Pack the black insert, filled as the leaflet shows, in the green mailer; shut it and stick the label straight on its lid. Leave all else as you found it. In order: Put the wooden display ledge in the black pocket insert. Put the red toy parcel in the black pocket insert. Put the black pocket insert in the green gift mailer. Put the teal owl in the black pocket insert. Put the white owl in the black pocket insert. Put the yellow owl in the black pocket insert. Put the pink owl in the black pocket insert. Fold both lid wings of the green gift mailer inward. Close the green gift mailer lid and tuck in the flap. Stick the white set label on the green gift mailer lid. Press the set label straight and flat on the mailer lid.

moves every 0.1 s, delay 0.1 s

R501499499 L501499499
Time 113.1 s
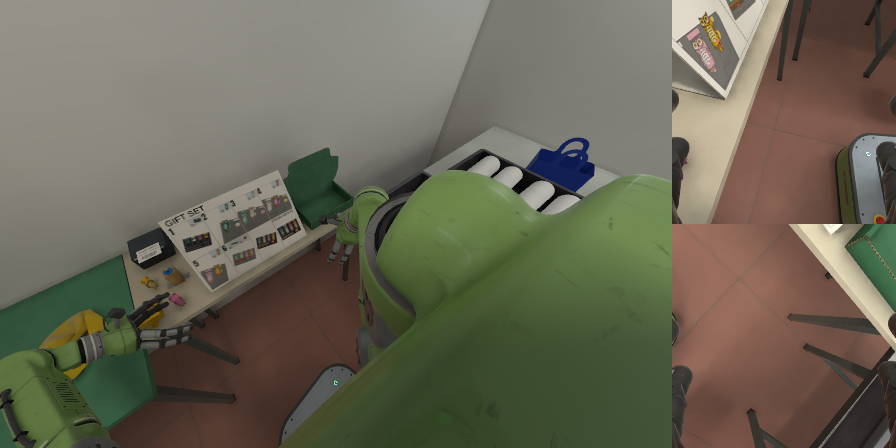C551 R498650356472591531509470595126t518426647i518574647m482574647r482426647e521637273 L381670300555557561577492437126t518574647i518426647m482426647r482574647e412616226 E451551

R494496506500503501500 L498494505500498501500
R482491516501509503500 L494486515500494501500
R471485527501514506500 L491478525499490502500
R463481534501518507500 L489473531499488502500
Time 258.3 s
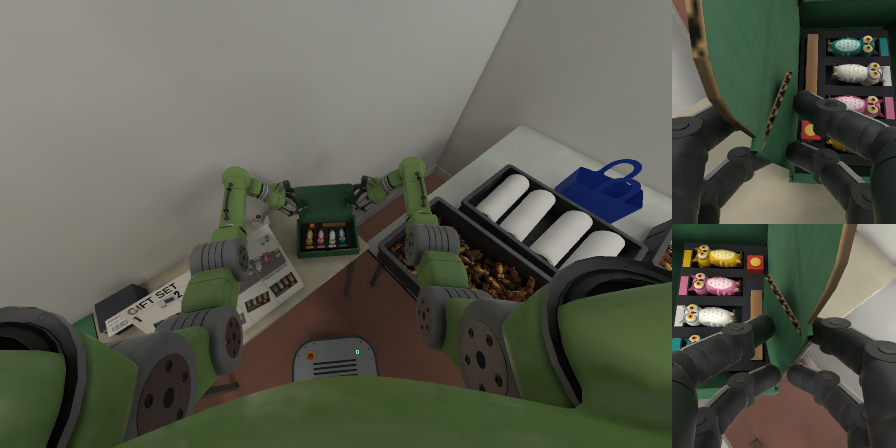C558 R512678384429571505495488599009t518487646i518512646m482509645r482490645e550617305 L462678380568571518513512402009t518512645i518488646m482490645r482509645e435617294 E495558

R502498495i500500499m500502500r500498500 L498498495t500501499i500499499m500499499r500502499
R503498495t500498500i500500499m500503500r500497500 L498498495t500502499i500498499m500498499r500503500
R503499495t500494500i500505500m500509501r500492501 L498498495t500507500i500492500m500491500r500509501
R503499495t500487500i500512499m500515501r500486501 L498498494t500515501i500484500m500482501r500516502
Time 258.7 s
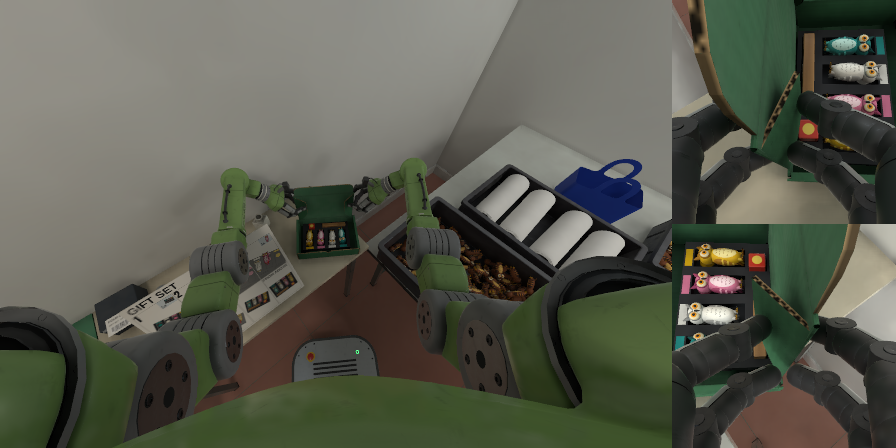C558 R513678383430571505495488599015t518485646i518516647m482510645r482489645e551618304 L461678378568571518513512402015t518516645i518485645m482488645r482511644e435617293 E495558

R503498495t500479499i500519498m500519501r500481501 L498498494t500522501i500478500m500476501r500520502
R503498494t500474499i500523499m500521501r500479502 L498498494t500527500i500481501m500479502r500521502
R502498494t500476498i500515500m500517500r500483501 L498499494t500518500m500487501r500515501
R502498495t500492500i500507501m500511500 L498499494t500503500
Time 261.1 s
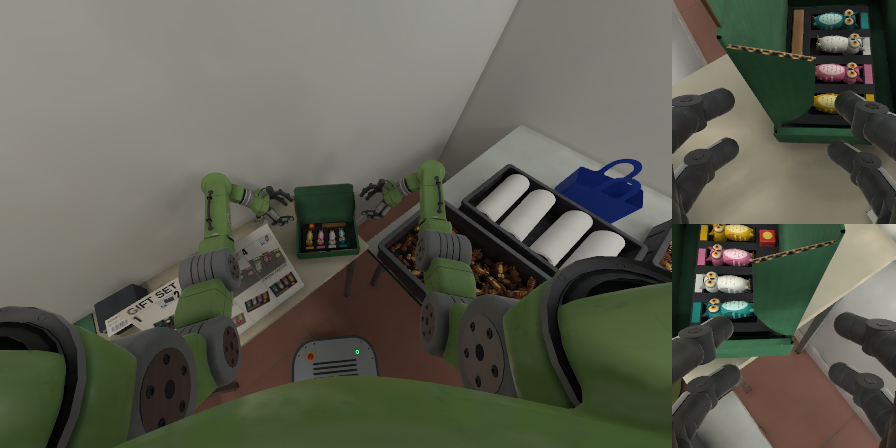C558 R528677380429571505495488599062t518461646i518539647m482539646r482461647e557617303 L447677373569571518513512402062t518539647i518461647m482461647r482539647e429618289 E495558

R516498500 L485499498
hold
hold
hold
hold
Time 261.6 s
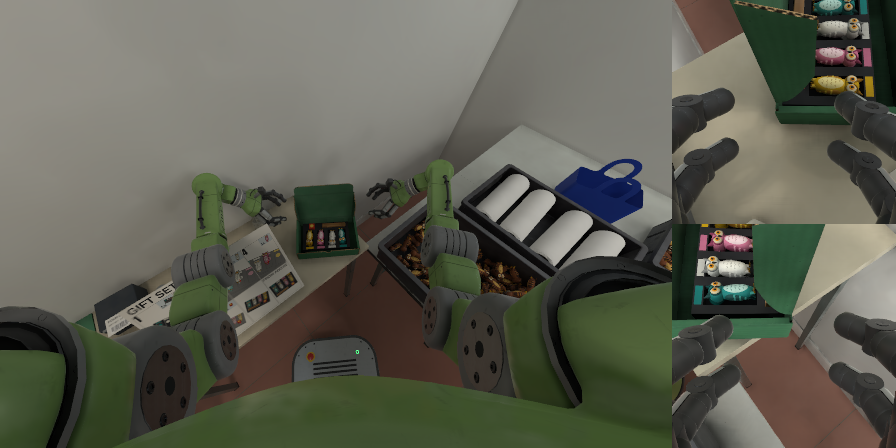C558 R532677381429571505495488599062t518461646i518539647m482539646r482461647e559616304 L443677372568571518513512402062t518539647i518461647m482461647r482539647e427617290 E495558

hold
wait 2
R492486501502502493500t500506500i500494500m500494500r500506500 L500499499
R485470504503504486500t500511500i500489500m500489500r500511500
R480453507505505482500t500512500i500488500m500488500r500512500e477495488
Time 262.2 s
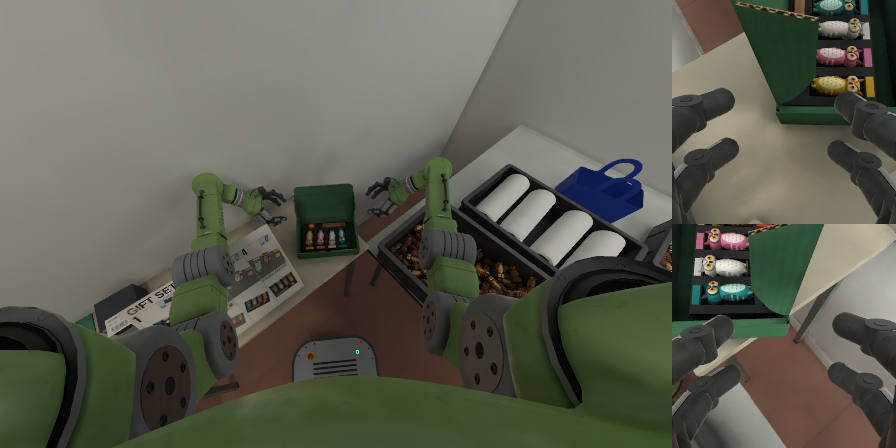C558 R529672381437577508496486599053t518466647i518535647m482534646r482466647e555616300 L443677372568571517513512402062t518539647i518461647m482461647r482539647e427617290 E495558

R478446508505505480500t500512500i500488500m500488500r500512500e477491495
R472445506506504480500t500505500i500495500m500496500r500504500e474487499
R464451503506504480500t500510497i500486496m500486496r500515496e471484500 Le499502502
R455462499505503481500t500502500i500498500m500498500r500502500
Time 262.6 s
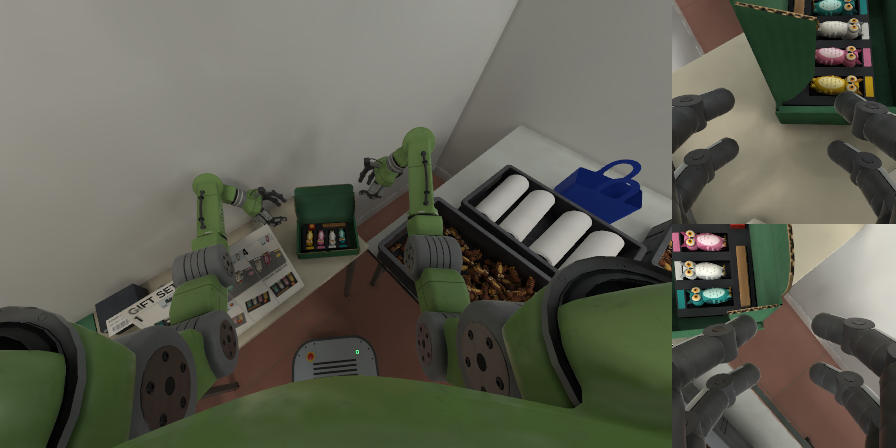C558 R519652385462590520498478598030t518477646i518524646m482523646r482477646e545613297 L443678373568571518513512402062t518539647i518461647m482461647r482539647e428618291 E495558

R447472496505502482500t500502500i500497500m500497500r500503500
R442482494506501484500t500513496i500481493m500481493r500519493
R440491493506501485500t500500501i500500501m500500501r500500501
R447498494507501486500t500508498i500489497m500489497r500512497
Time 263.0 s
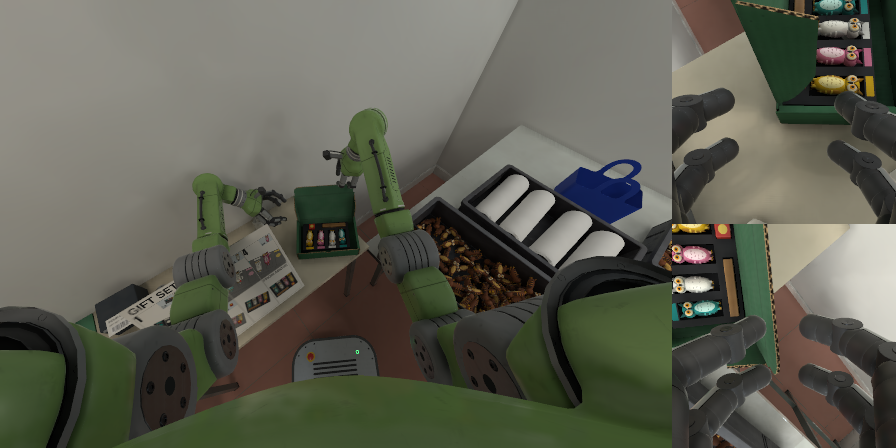C558 R496643383485595528495471596007t518487644i518510643m482510642r482490643e530608296 L443678372568571518513512402062t518539647i518461647m482461647r482539647e428618290 E495558

R458501496507500487500t500493503i500510504m500510504r500490504
R477501498505500492500
R492499499
hold
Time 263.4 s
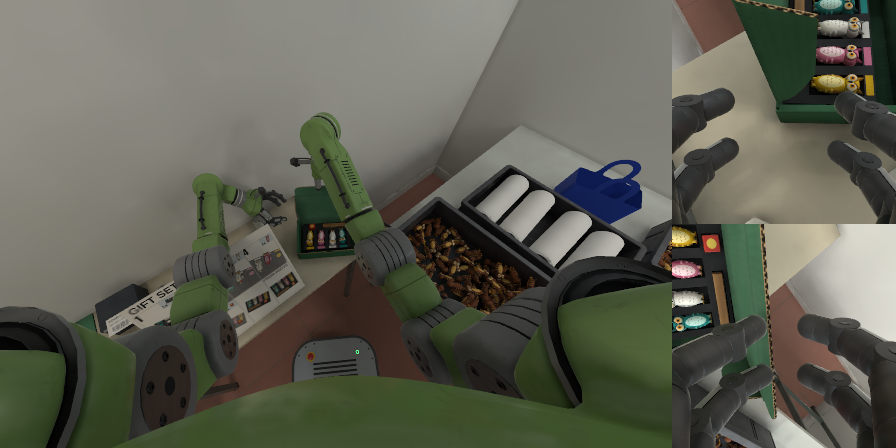C558 R485644383497594534491466593022t518481647i518519646m482519646r482482646e522608296 L444678372568571518513512402062t518539647i518461647m482461647r482539647e428618290 E495558

hold
hold
hold
R501500499 L500499499
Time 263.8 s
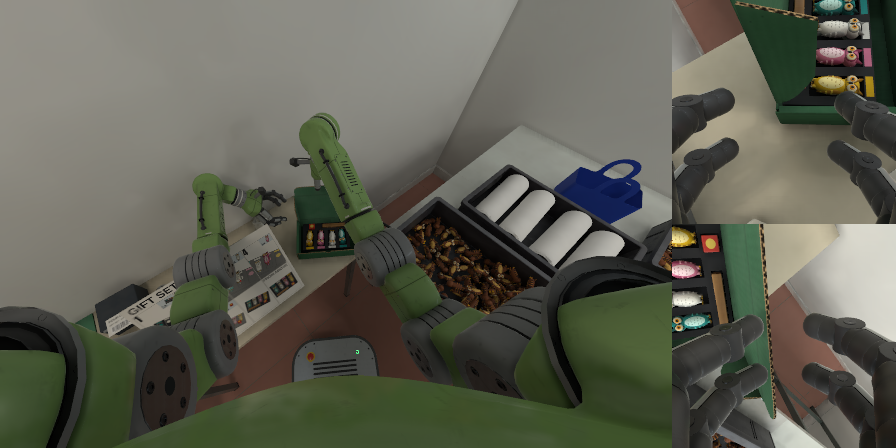C558 R485643383497594534491465593024t518480647i518520646m482520646r482481647e521608295 L443678372568571518513512402062t518539647i518461647m482461647r482539647e428618290 E495558

R502500499
hold
hold
hold
R502511498
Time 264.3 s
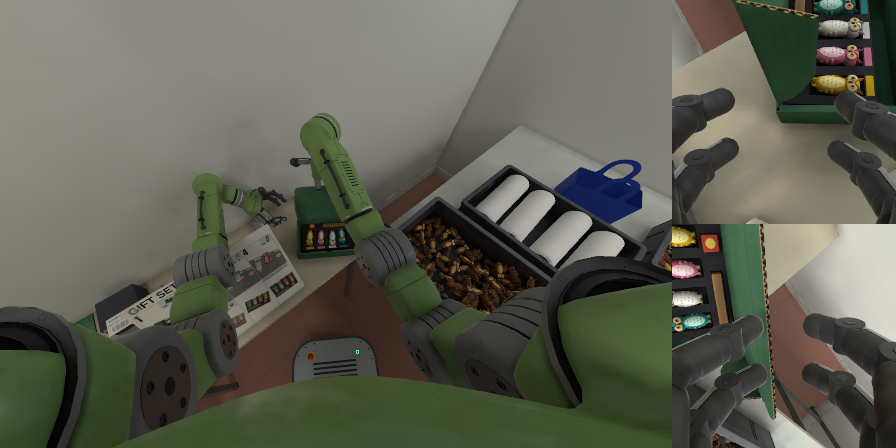C558 R485644383497594534491465593024t518480647i518520646m482520646r482481647e522608295 L443678372568571518513512402062t518539647i518461647m482461647r482539647e428618290 E495558

R502523498500499500500
R502528498
R501523499
R501514499
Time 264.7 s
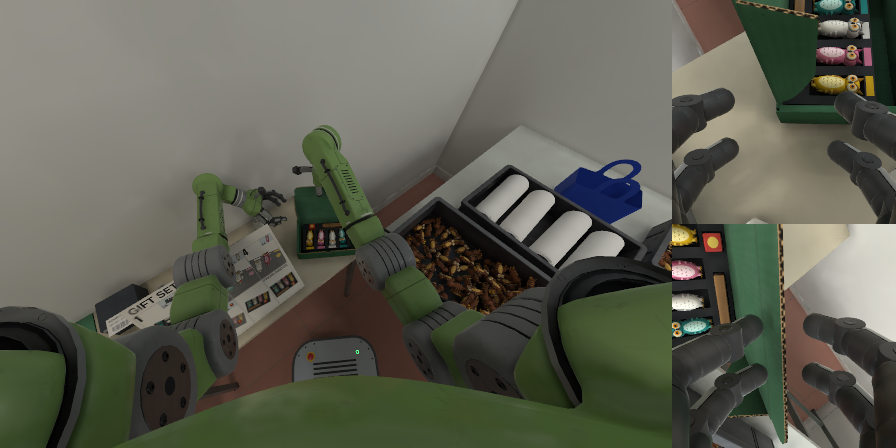C558 R486654383497594534490466593024t518480647i518520646m482520646r482481647e523612294 L443678372568571518513512402062t518539647i518461647m482461647r482539647e428618290 E495558

hold
hold
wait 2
Rt500503500i500497500m500498500r500503500
Rt500505500i500495500m500495500r500505500
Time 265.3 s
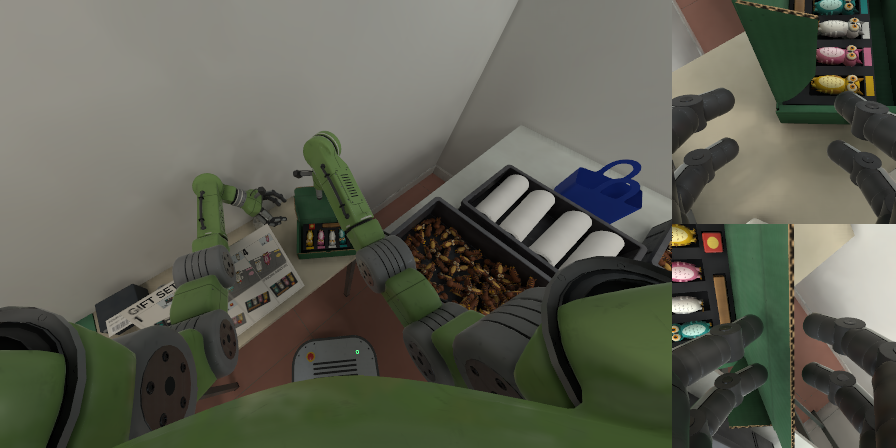C558 R486655383497594534490465593023t518480647i518520647m482520646r482481647e523613294 L443678373568571518513512402062t518539647i518461647m482461647r482539647e428618290 E495558

Rt500505500r500505500
Rt500505500i500495500m500495500r500505500
Rt500505500i500495500m500495500r500505500
Rt500505500i500495500m500495500r500505500
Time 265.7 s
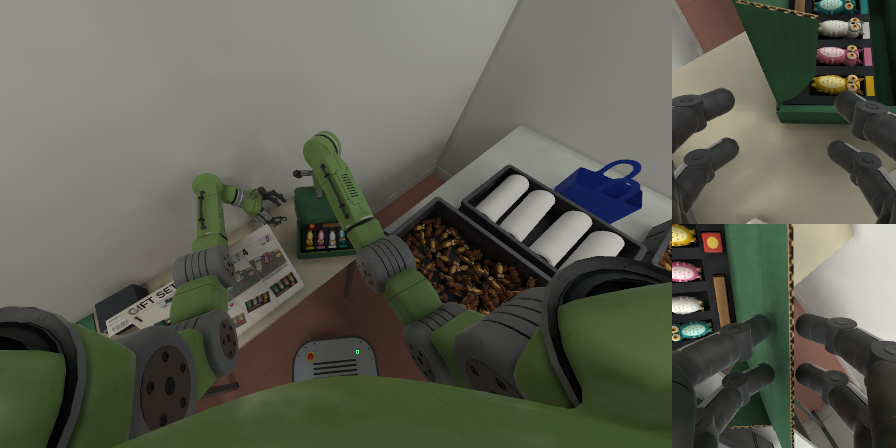C558 R486655383497594534490466593011t518487647i518514647m482514646r482487647e523613294 L443678372568571518513512402062t518539647i518461647m482461647r482539647e428618290 E495558

Rt500505500i500495500m500495500r500505500
Rt500505500i500495500m500495500r500505500
Rt500505500i500495500m500495500r500506500
Rt500501500i500498500m500498500
